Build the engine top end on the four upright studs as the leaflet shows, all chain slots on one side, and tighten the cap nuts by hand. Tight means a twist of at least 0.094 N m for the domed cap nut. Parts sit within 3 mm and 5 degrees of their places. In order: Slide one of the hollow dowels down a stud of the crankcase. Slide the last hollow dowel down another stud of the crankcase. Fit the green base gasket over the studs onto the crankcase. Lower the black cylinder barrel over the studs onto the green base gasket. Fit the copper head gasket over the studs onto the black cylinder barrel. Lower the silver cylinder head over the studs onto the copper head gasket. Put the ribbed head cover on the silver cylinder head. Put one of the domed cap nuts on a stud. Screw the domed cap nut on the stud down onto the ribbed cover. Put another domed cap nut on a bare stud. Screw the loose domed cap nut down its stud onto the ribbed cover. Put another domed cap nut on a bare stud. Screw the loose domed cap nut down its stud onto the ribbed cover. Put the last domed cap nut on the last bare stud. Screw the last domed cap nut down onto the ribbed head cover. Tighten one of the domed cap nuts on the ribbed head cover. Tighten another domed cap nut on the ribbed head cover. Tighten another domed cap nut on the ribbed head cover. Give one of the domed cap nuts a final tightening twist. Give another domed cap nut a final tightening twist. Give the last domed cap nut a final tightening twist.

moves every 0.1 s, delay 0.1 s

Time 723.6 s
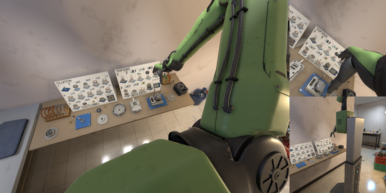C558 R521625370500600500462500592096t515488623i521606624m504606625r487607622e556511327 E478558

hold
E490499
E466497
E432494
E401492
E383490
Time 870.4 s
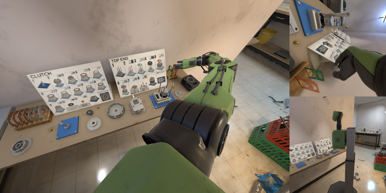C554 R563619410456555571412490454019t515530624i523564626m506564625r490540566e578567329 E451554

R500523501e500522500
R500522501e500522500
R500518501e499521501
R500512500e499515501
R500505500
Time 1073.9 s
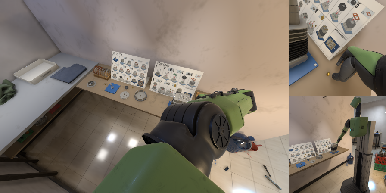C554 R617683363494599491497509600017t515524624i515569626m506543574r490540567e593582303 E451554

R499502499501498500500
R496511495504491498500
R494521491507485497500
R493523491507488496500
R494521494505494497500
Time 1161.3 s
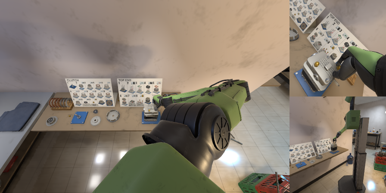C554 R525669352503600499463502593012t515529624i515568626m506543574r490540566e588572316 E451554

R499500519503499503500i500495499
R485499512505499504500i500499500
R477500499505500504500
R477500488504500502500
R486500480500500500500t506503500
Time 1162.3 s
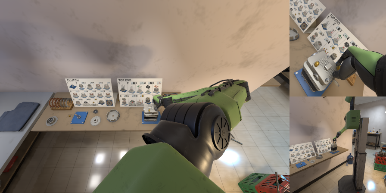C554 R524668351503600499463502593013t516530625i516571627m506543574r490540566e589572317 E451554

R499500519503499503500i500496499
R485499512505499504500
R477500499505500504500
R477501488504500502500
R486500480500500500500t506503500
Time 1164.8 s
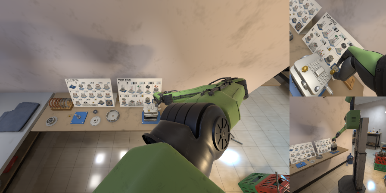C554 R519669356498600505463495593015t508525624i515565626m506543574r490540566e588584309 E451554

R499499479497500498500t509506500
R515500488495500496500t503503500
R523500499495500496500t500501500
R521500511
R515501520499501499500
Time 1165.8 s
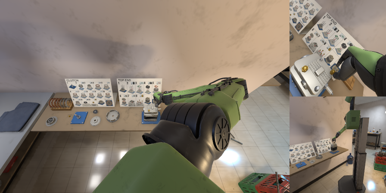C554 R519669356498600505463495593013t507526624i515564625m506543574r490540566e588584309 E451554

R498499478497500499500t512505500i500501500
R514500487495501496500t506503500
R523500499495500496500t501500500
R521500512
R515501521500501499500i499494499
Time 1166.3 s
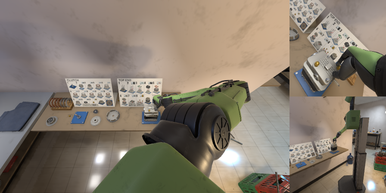C554 R524669351502600499463502593013t516529624i515571626m506543574r490540566e589572316 E451554

R499500519503500503500t499500500i500495499
R485499512505499504500i500498500
R477500499505500503500
R476501488503501502500
R485500480500500501500
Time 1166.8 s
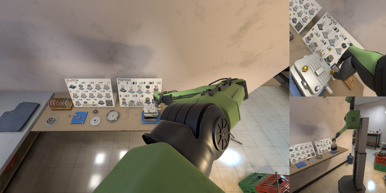C554 R520669356499600505463495593014t507526624i515564625m506543574r490540566e588584309 E451554

R498499479497500499500t513505500
R514500487495501496500t507503500
R522500499495500496500t501501500
R517500510498500498500i499500500
R510501516500500500500t498499500i499495499
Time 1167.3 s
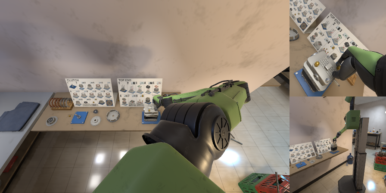C554 R524669351502600500463501593013t516529624i515570626m506543574r490540566e589574315 E451554

R503500511i500495499
R501499504i500499500
hold
hold
hold
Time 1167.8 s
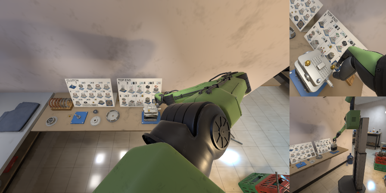C554 R524669355501600500463501593011t515529624i515565626m506543574r490540566e588572317 E451554

hold
R495500507503500502500
R488500511505500503500
R482501502505501503500
R479501489
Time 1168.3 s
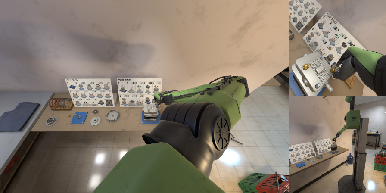C554 R521669357499600504463496593014t512526625i515565626m506543574r490540566e588581311 E451554

R486500480500500500500t506504500
R498500478497500499500t512506501
R514501487495500497500t507504500
R523499499495500496500t502501500
R522500512t499499500
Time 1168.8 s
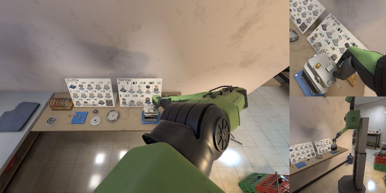C554 R521669350501600501463500593011t517530625i515568626m506543574r490540566e590576313 E451554

R515501520499501499500i500494498
R499499519503500503500i501496499
R485499512505499504500i500499500
R476500499505500504500
R476501488504501502500
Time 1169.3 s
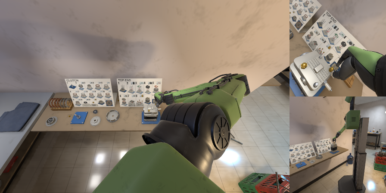C554 R522669357499600504463496593012t513528625i515565626m506543574r490540566e588580311 E451554

R485500481500501500500
R497499479497500499500t512505500
R510498485495499498500t517505500
R518498496495500497500t517505500
R519499510t509503500
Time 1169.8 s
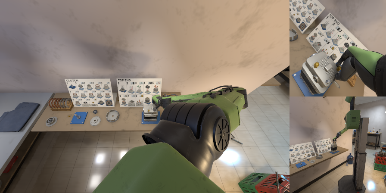C554 R521669350501600501462500593012t515529624i515569626m506543574r490540566e589577313 E451554

R515500519t499500500i500494498
R501500519503500502500t495498501i500496499
R487500513505500504500i500499500
R477500499505500504500t498499500
R475501487503500502500
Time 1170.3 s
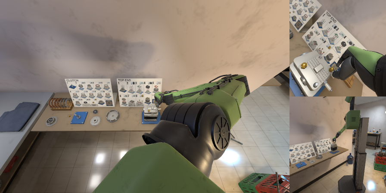C554 R522669357499600504463496593012t514528625i515564625m506543574r490540566e588580311 E451554

R484500480500500500500
R497498479497500499500t512505500
R511498486495500498500t517505501
R518498496495500497500t517505500
R519500510497501497500t507502500
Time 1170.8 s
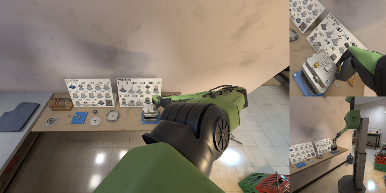C554 R521669350501600501462500593012t516529624i515568626m506543574r490540566e589577313 E451554

R516501519499501499500t498499500
R501500519503500502500t495498500i500496499
R486499513505500504500
R477500499505500504500i499500500
R475501488503501502500i500501500
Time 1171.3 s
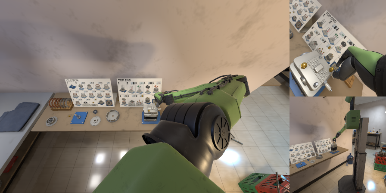C554 R521669357499600504463496593012t514527624i515564625m506543574r490540566e588580311 E451554

R484500480500500500500
R497499478497500499500t512505501
R511498485495500497500t517505501
R519497496495500497500t518505501
R518499509t514505500
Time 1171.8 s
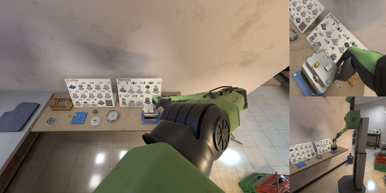C554 R521669350501600501463499593014t513528624i515570626m506543574r490540566e589577312 E451554

R514500519t502501500i500492499
R500499519503500502500t495499500i500495499
R486499513505500504500t494498500i500499500
R476501500505500504500t496498500
R475501488503501502500
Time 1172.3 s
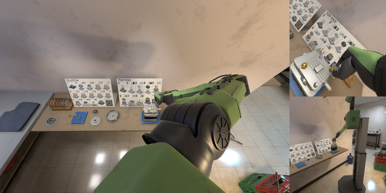C554 R522669357499600504463496593012t514527625i515564625m506543574r490540566e588581311 E451554

R484500480500500500500
R497499478497500499500t512505500
R511498485495500498500t517505501
R519497496495500497500t517505500
R518499509t514504500
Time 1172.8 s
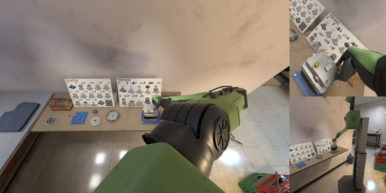C554 R521669350501600501463500593013t513528624i515569626m506543574r490540566e589577313 E451554

R514500519t501501500i500493499
R500499519503500502500t496499500i500495499
R486500513505500504500t494498500i500499499
R477501499505500504500
R475501487503501502500i500501500
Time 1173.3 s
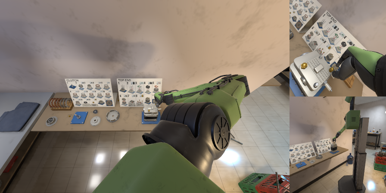C554 R522670357499600504463496593011t513527624i515563625m506543574r490540566e588581311 E451554

R484500480500501500500
R497499479497500499500t512505501
R511498486495499497500t517505501
R518497496495500497500t517505500
R514499507t514504500
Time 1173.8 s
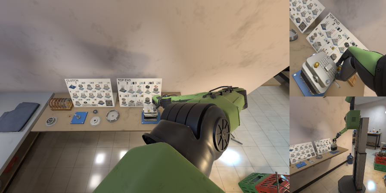C554 R521669350501600501462499593013t512528624i515569626m506543574r490540566e589577312 E451554

R509500515500500500500t503501500i499493499
R504499511501500501500t496498500i500495499
Rt494498500i500499500
Ri500501500
hold
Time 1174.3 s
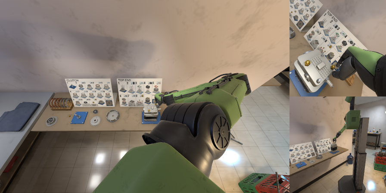C554 R524669355501600500463500593010t516529624i515564625m506543574r490540566e588573316 E451554

hold
hold
hold
hold
hold
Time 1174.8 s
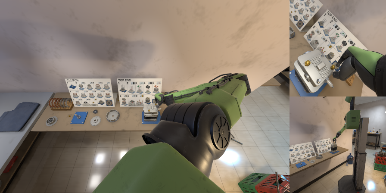C554 R524669355501600500463500593010t516529624i515565625m506543574r490540566e588573316 E451554

hold
hold
R494500507502500502500
R488500511505500503500
R481501502505500502500
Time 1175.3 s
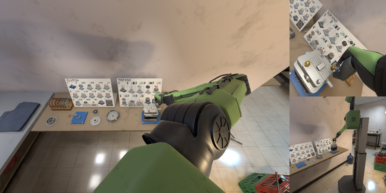C554 R523669356500600502463498593011t515529624i515565625m506543574r490540566e588578313 E451554

R477501489503501501500
R485500481499500501500
R497499478496500500500t513506500
R510498485495500498500t517506501
R518497496495500497500t518505501
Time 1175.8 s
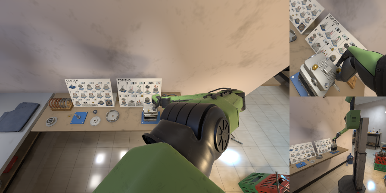C554 R519670350500600503463498593014t505527624i515567626m506543574r490540566e589582308 E451554

R518499509t515505500
R513500519t502500500i500493499
R499499519503500502500t495498500i500495499
R486500513506500504500t494497500i500499500
R477501500505500503500t496498500
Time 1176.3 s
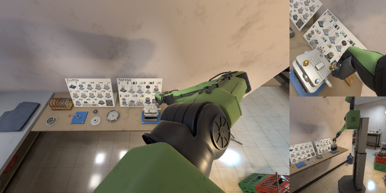C554 R523669357500600502463498593009t518530624i515564625m507543574r490540566e588577313 E451554

R475501488503501502500
R484500480500500500500t505503500
R496499478497500499500t513505501
R510498485495500498500t518505501
R518497496495500498500t519505501
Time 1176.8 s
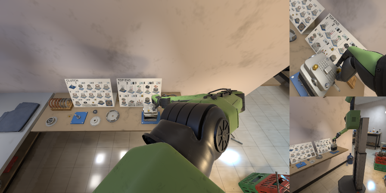C554 R519670350500600503463497593014t505527624i515567626m506543574r490540566e589582308 E451554

R515499507t515505499
R509500515500500500500t506502500i500494499
R503499511t496499500i500495499
R501499504t494498501i500499500
Rt494498500
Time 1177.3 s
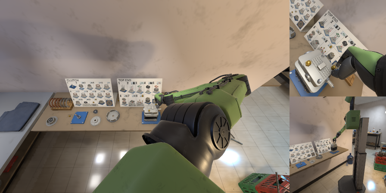C554 R524669354501600500462500593009t519530624i515564625m506543574r490540566e588574315 E451554

hold
hold
hold
hold
hold
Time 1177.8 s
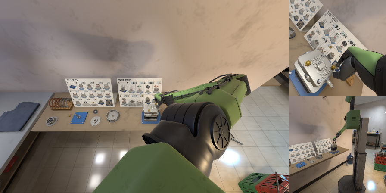C554 R524669354501600501463500593011t515529624i515565626m506543574r490540566e588574315 E451554

hold
hold
hold
R494500507502500502500
R488500511504500503500
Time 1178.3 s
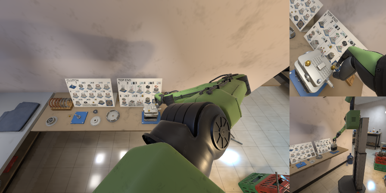C554 R523669356500600502463499593011t515529624i515565626m506543574r490540566e588575314 E451554

R482501502505500502500
R478501489503501501500
R485500481500501501500t506504500
R497498479497500500500t513505501
R510498485495500498500t518505501
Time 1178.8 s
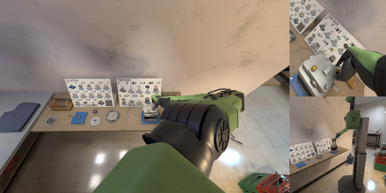C554 R518670351500600504463497593013t504527624i515565626m506543574r490540566e588585306 E451554

R518498496495500497500t518505500
R518499509t515505499
R513500518t507503499i500493498
R499499518503500503500t496499501
R485499513505499504500t493497501i500499500
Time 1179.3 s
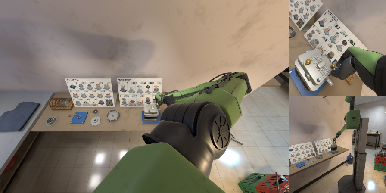C554 R524669356501600501463500593008t521531624i515564625m506543574r490540566e588574316 E451554

R477500500505500503500i500501500
R475501488503501502500t498501499
R484501481500501500500
R497499479497500499500t512505500
R511498485495500498500t517505501
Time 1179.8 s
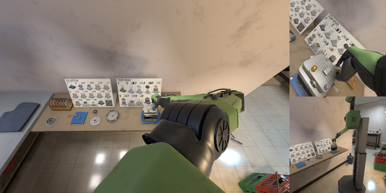C554 R518670351500600504463496593013t503526623i515564625m506543574r490540566e588586306 E451554

R519497496495500497500t518505501
R518499509t509507499i501494499
R514501519t500508498i501488497m500500498r500500498
R500500518503500503500t497507498i501489498m500500497r500500497
R486499513505500504500t497495501i499502501m500500501r500500501
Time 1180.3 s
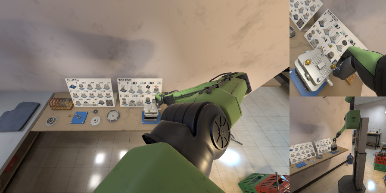C554 R524670356501600501463500593000t517536623i516559624m507543572r490540564e588574315 E451554

R477500500505500503500
R475501488503500501500t501493502
R483500479500500500500t507495501
R496498477497500499500t514500501i500501500
R510498485495500498500t518502501
